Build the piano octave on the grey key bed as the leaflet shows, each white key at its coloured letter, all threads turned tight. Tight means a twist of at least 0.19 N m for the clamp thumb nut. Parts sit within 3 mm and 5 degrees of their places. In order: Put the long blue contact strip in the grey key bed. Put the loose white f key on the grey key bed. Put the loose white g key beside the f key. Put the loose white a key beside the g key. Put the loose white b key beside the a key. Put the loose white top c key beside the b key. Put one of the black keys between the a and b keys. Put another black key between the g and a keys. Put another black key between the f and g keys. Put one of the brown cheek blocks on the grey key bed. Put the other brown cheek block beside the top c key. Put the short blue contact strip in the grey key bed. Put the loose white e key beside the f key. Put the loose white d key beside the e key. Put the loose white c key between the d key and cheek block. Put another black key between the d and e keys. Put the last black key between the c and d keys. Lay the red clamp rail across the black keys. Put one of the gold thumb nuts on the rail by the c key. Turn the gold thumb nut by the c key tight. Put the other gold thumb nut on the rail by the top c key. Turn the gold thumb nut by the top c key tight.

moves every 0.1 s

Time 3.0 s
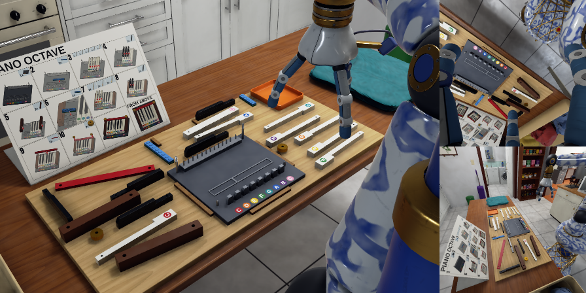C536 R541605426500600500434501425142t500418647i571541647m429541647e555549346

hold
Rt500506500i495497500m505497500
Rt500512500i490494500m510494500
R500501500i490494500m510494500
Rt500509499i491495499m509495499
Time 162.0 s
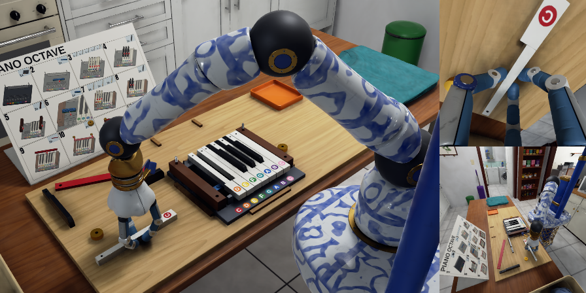C536 R455682421500600500567500426016t500483647i513508647m487508646e522573415

Rm508494496
Rm505495497
Ri498496499m502495498
hold
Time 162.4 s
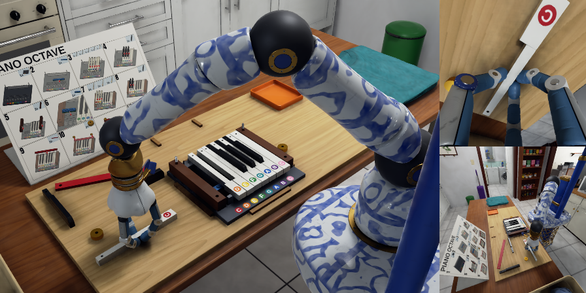C536 R455682421500600500567500426012t500483647i510508645m491508645e522573415

hold
R500495500
R501489501500501500500t500508496i498495498m502494498
R503481503500503500500
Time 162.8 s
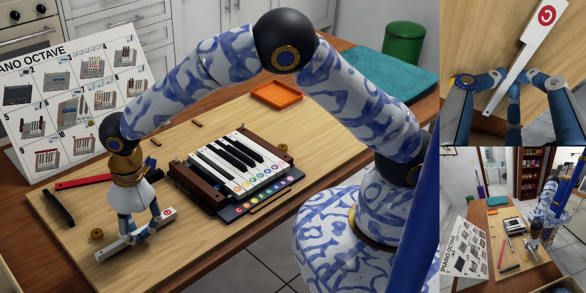C536 R455679421500600500566500425012t500483647i510508645m490508645e523572415

R505473506500506499500
R509468513500514499500t500508497i496496497m504495497e516486500
R515467520500523499500
R522470529501532499500
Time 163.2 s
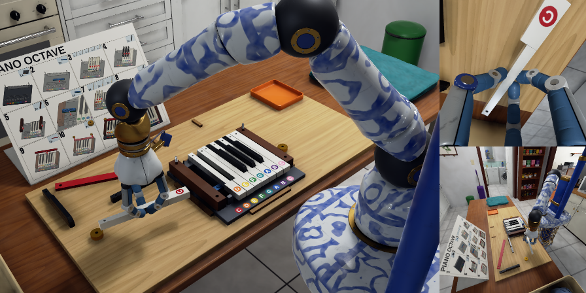C536 R461665428501600500544500410012t500483647i509508645m490508645e530565416

R527476537501540498500
R530483540501545498500
R531489541502547497500
R531494541502546497500i498496498e511493502
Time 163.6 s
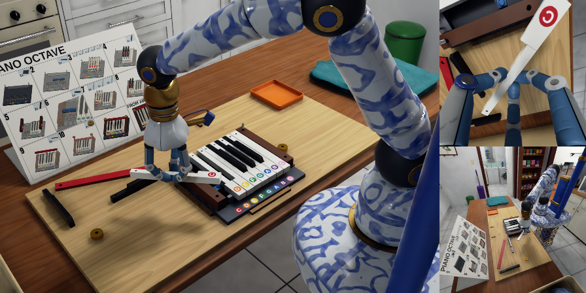C536 R474658445503600501477501403012t500483647i509508644m491508645e540559419

R530499542503546498500
R528506538503542498500
R524513533503535498500
R514520520502522499500
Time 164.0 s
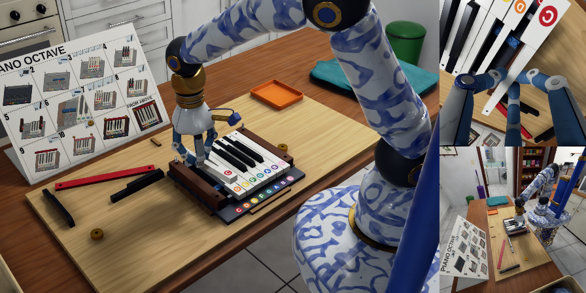C536 R485661459506600501430505428012t500483647i510508644m491508645e541557421

R506525509501511499500
R503522503
R501514501
R500506500
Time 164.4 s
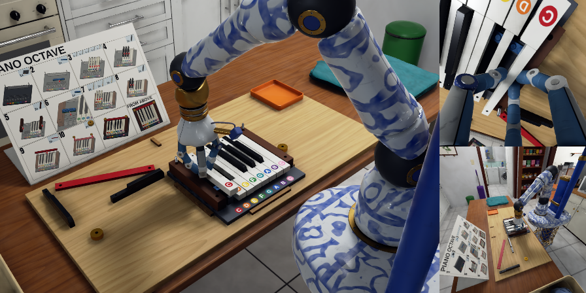C536 R487670462507600501424506436012t500483647i510508644m491508645e537560422

hold
hold
hold
R500501500501500500500t500509496i498495499
R500502500503499498500
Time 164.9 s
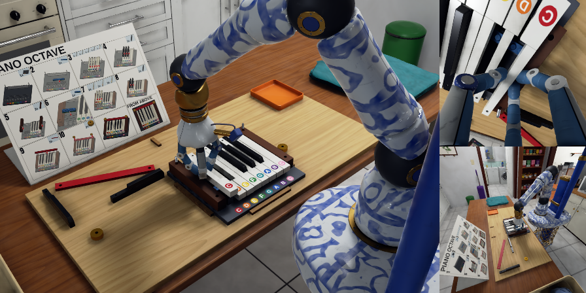C536 R487671462507600502424507435012t500483647i510508645m491508645e536560421

R500503500504498498500
R500504500t500508497i496496498e495504494
R500504501
hold
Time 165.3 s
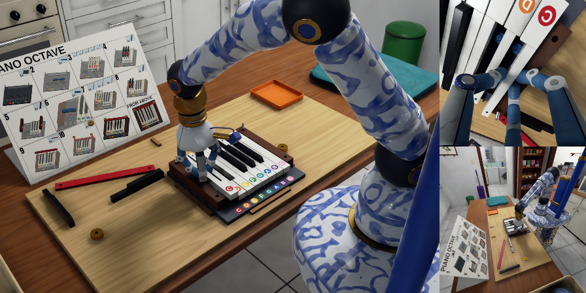C536 R487673462509599505425510435012t500483647i509508645m491508645e535562419

hold
R500500499
R500500499
R502500500
hold
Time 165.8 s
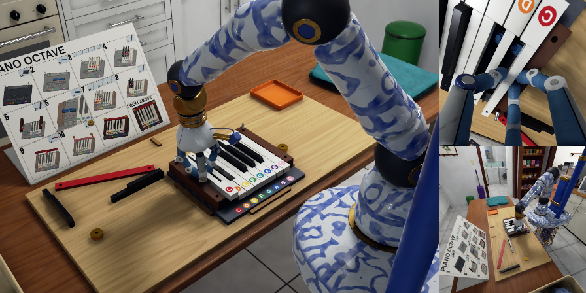C536 R487673462509599505425510435012t500483647i509508645m491508645e535562419

R500499501
hold
R499500500
hold
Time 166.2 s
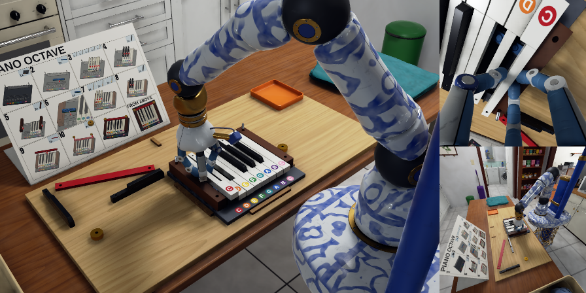C536 R487673462509599505425510435012t500483647i509508645m491508645e535562419

hold
hold
R500497500499500499500
R500495500499500498500
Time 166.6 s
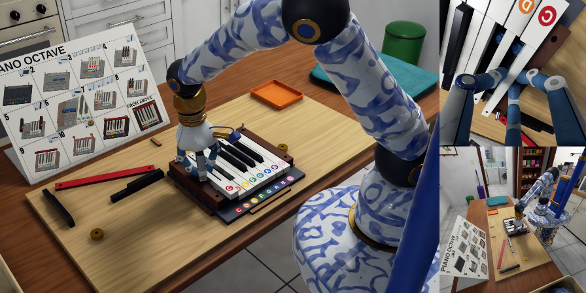C536 R487672462510599505425510434012t500483647i509508645m491508645e534562419

R500496500499500498500
R500497500
R500498500499500499500
hold
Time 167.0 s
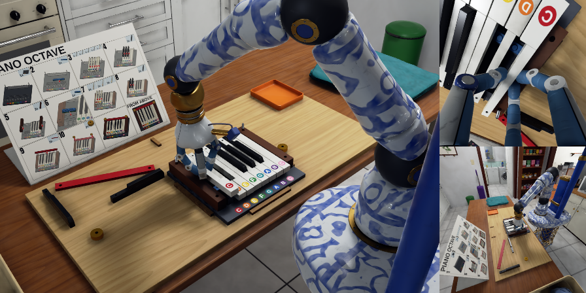C536 R487671462512599503425511434012t500483647i509508645m491508645e534562420

hold
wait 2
R500501501500500501500
R500503501
R500504500
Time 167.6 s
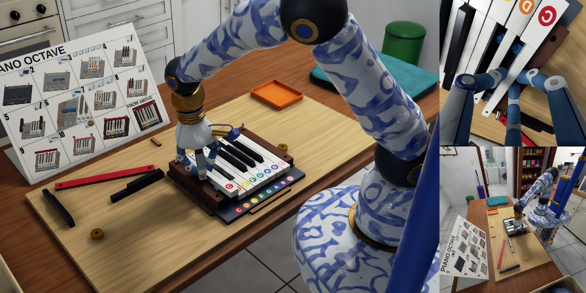C536 R487672462511599503425510434012t500483647i509508645m491508645e534562420

R500503500
R500502501
R500501500
R500500498
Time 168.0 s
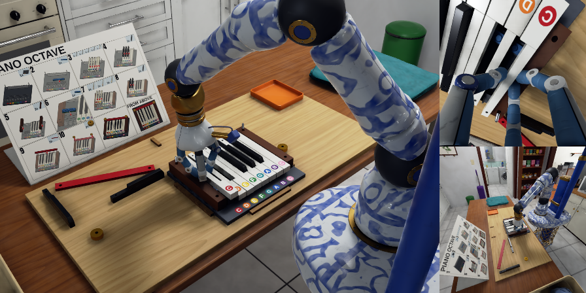C536 R487673462511599503425510434012t500483647i509508645m491508645e533563420

R501500499
R502500501
R501500501
hold
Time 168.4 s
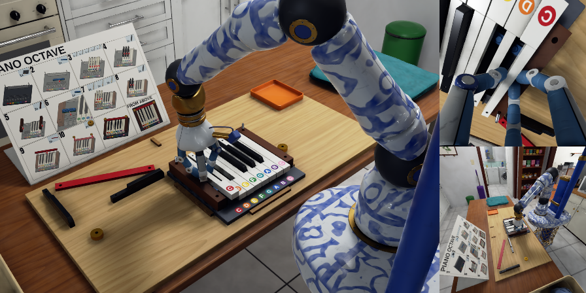C536 R487673462511599503425510434012t500483647i509508645m491508645e533562420

hold
R499500500t500507497i498496498m503496498
Rt500503498i502499500m498499500
Rt500498499i507501501m493502501
Rt500496499i508502502m491503502
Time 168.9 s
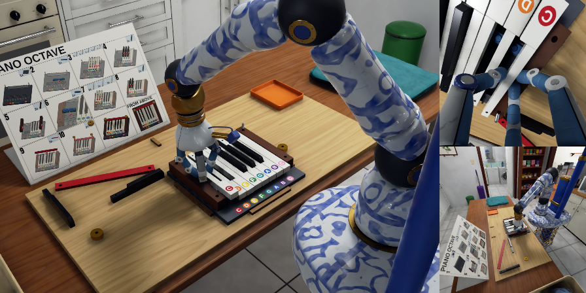C536 R487673462511599503425510434014t500482647i511509645m490508645e533563420

Ri509502502m491502503
Rt500497500i507502502m491502503
R500500500t500499500i506502501m492502502
Rm492503502
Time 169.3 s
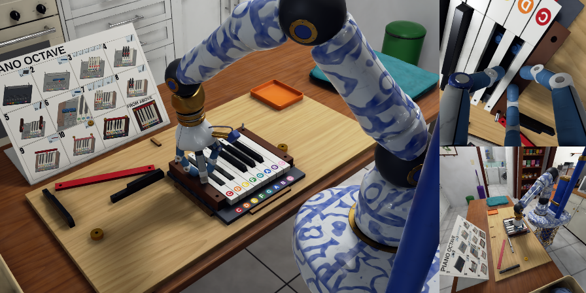C536 R487672462511599503425510434025t500478647i518510647m484509646e534562420

Rt500501500i503502501m493503502
hold
R499501499i500501500
Rm495503502
R500501500i499500500m495504503
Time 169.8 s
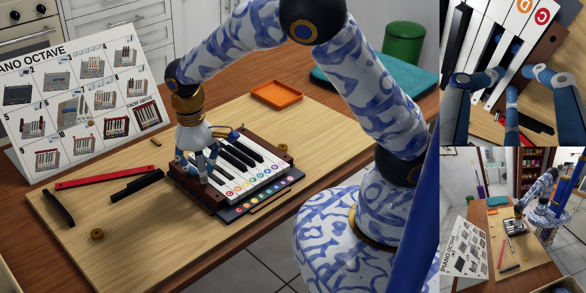C536 R487672461511599503425510434027t500479646i520511647m481509646e534562420

Ri499500500m496504503
Ri498499500m496504503
R498499500500499500500m496504503
R496496500499496500500
R492495500499490500500m497504502
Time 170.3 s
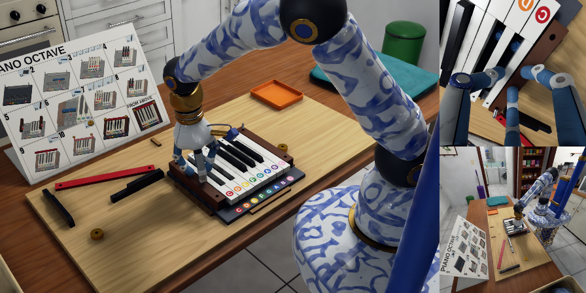C536 R486671461511599503428510431029t500479646i518511647m478513649e534562420

R487494501498483500500m501500500
R481495500497477501500t500501500i499499500m504497498
R476497500497471502500m505497498
R472499500497465502500e489509509
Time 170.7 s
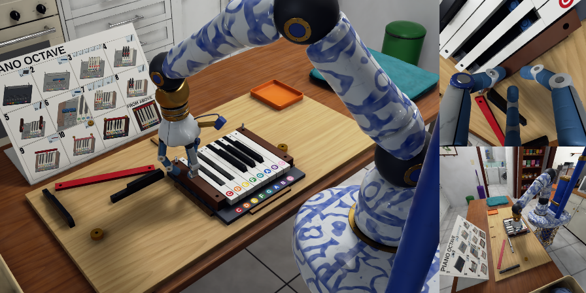C536 R476670462508600503460506408025t500480646i518510647m481511647e532564424

R469499501496461502500m502499499e487511510
R467499501496459502500
R467500500497459503500
R469501500497461503500
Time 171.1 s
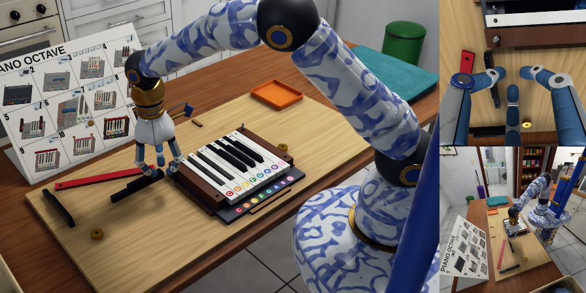C536 R462670462504600501521500402024t500480646i517510647m483510647e526569429

R472501500498464503500
R476503501499470503500
R481506500499476503500
R486508500499483502500
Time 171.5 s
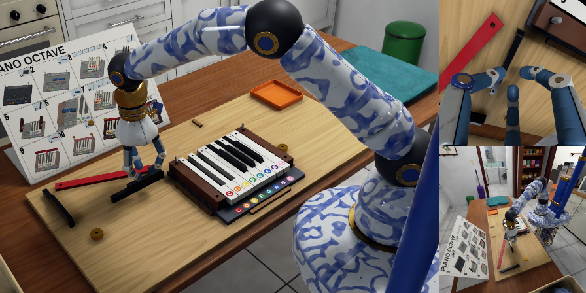C536 R453671463501600500558499418024t500480646i517510647m483510647e521575435

R492508500499490502500
R497506500500495501500
hold
hold
hold
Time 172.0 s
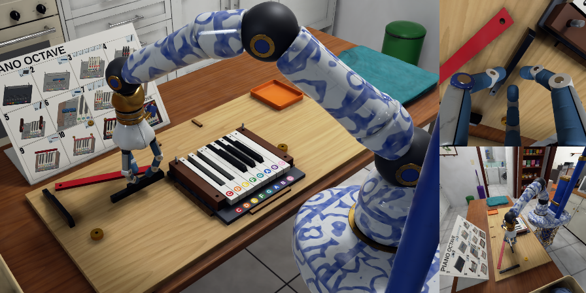C536 R450674463500600500565499424024t500480646i517510647m483510647e520577436

R499505501e497503497
R499510501
R499511500
R500509500
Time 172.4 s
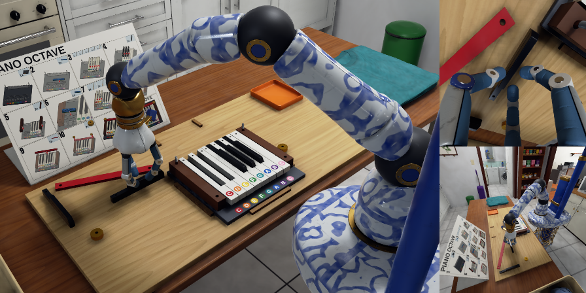C536 R450677463500600499565499424024t500480646i517510647m483510647e518578436

R500507500
R500504500
hold
R501500500
Rt500505500i495498500m504497500
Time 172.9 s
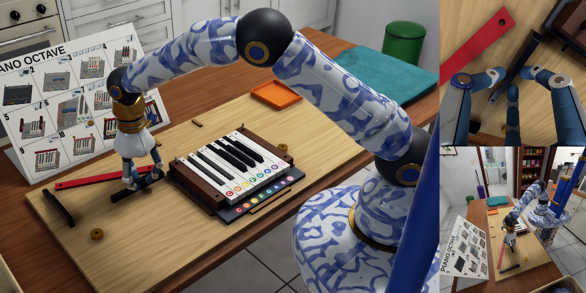C536 R450679463500600500565499424024t500480646i517510647m483510647e518579436

hold
Rt500505500i495498500m504497500
Rt500499500i495497500m505497500
Rt500499500i495496500m501500500
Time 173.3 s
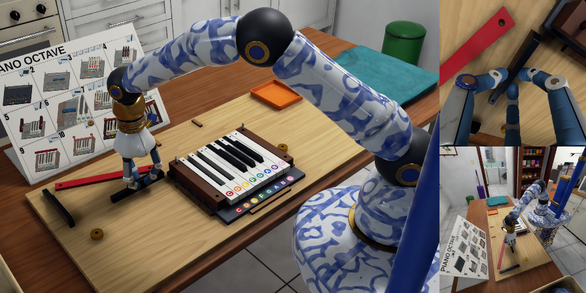C536 R450679463500600500565500424016t500484647i513508647m486508647e518579436

Ri495496499
Ri494496499
Ri494496499
Ri494496499
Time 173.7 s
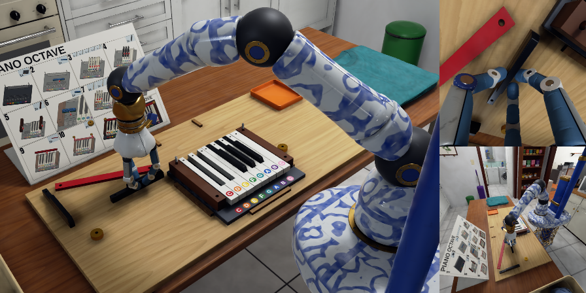C536 R450679463500600500565500424014t500482647i509506648m487508647e518579436

Rt500504498i496497497m503498498
Rt500507497i493495495m508495496
Rt500508497i492494494m509495496
Ri493494495m506496497
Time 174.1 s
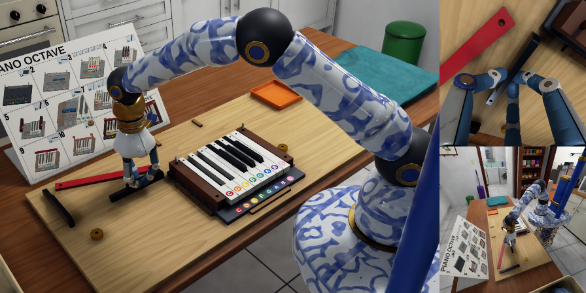C536 R450679463500600500565499424008t500483647i506506647m491506645e518579436

Rt500507497m503497498
hold
hold
R500495500
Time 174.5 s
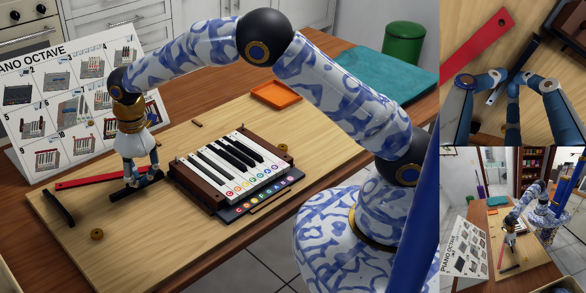C536 R450679463500600500565500424007t500483647i506506646m492506645e518579436

R500490500
R500482500
R501474501500501500500i495493496
R507468502500508500500
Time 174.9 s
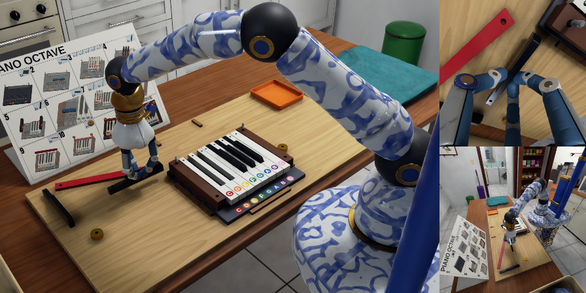C536 R450672463500600500565500424007t500483647i506506646m492506645e520576436

R515467504501516500500
R526473505501527499500
R536483507501537498500e521479487
R540491509502542498500
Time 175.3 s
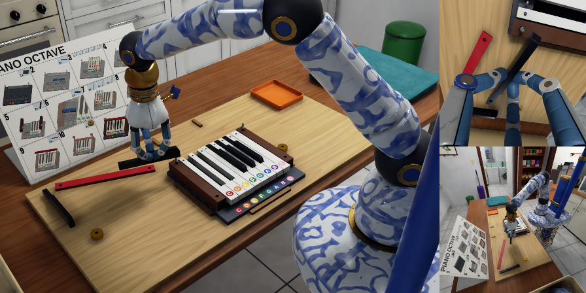C536 R459661465500600501538501408007t500483647i506506646m492506645e529567432

R541495509503544498500
R542499510503545498500
R541502509503544499500
R538506508503540499500i495492496m502498499e515490491
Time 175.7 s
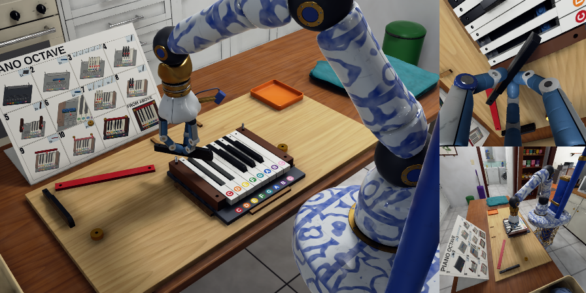C536 R479659469504600504465505406007t500483647i506506646m492506645e538559427

R534509507503535499500e510494492
R526513506502528499500e504497494
R518515505502520499500
R510514503501511499500
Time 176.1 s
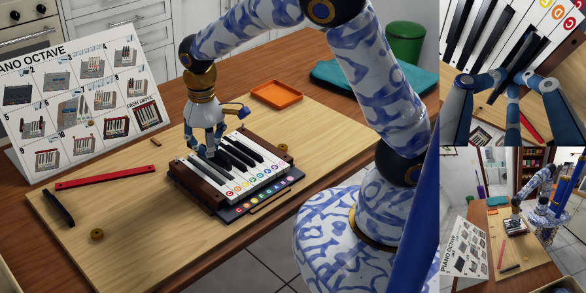C536 R491665471506600505429508430007t500483647i506505646m492506645e541558425

R505511501500505500500
R502506500
hold
hold
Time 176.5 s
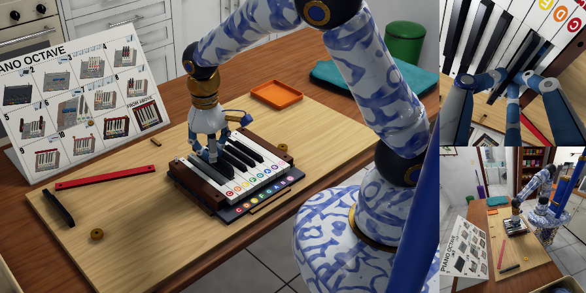C536 R492668471506600505426508433007t500483647i506505646m492506645e540558425

R500500500
R500502500
R500504501501500501500t500508497i496492496m501498500
R500505501
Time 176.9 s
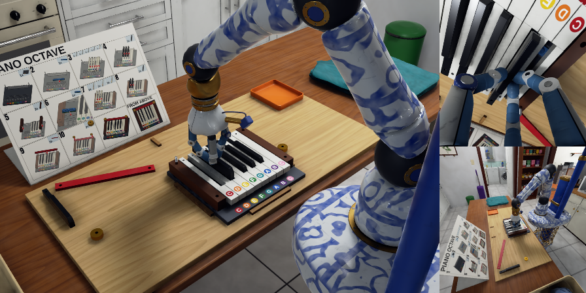C536 R492669471505600506426508433008t500483647i506505646m491506645e539558425

R500505500
R500504500
R499501501
R500500500
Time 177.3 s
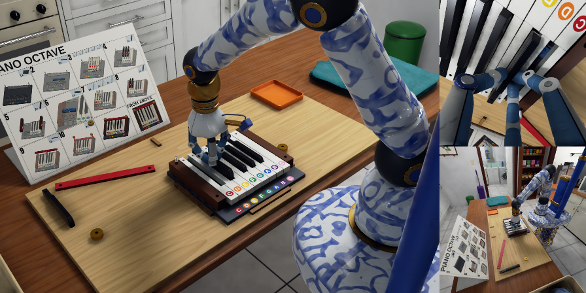C536 R492670472506600506426508433008t500483647i506505646m491506646e538559425

R501500498
R501500499
R501501501
R501502501
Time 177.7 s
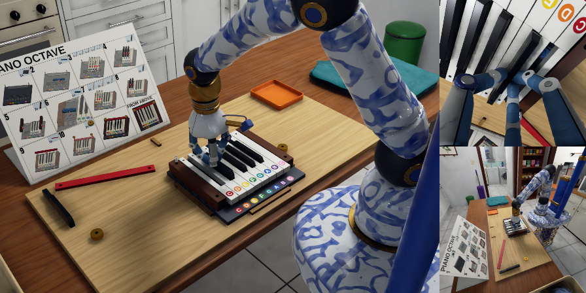C536 R492671471505600506426508433008t500483647i506505646m491506646e539559425

R500503500
R499504500
R499504500
R500502500
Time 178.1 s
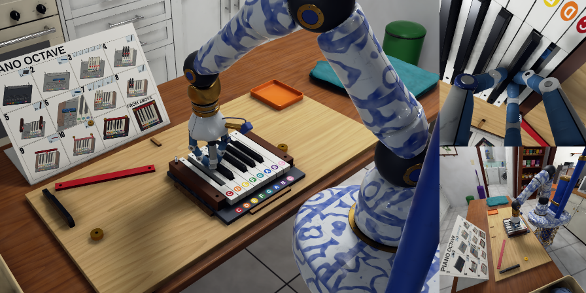C536 R492672471505600506426508433008t500483647i506505646m491506646e538560425

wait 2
R500500500t500506497i496494497m501498499
Rt500502499i499498499m500499500
Rt500499500i501500500m499500500
Rt500499500i501501500m499501500
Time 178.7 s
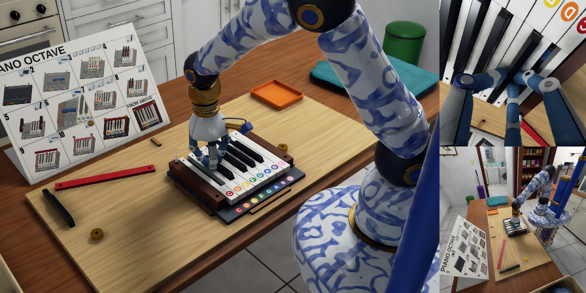C536 R492673471505600506426508433009t500482647i506506647m491506646e537560425

Rt500499500i502501500m498501500
Rt500498500i503501500m497502500
Rt500496499i504502500m496502500
Ri504502500
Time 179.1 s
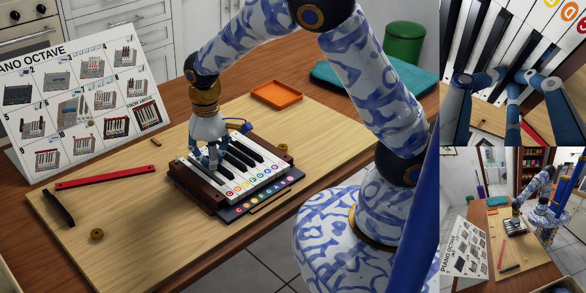C536 R492673471505600506426508433014t500479647i509507646m489507646e537560425

Rt500499500
Rt500502500
hold
Rt500502500
